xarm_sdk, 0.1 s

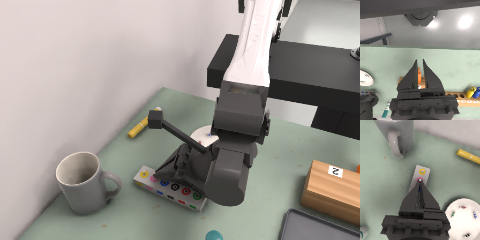R 548 -421 39, 5 -62 -79, -100 -9 0, 4. L 272 -19 110, 0 -1 -100, -1 100 -1, 14. Camera 862 -247 489, -70 -28 -66, -35 94 -3
right.set_servo_cartesian([547.5, -421.4, 38.7, 179.7, -38.2, -84.5])
right.set_gripper_position(48)
left.set_servo_cartesian([272.1, -19.0, 110.4, -179.3, 0.3, -179.3])
left.set_gripper_position(155)

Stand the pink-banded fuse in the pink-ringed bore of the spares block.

right.set_servo_cartesian([547.4, -421.4, 34.9, 179.4, -38.2, -84.3])
right.set_gripper_position(21)
left.set_servo_cartesian([272.1, -19.1, 110.4, -179.3, 0.3, -179.3])
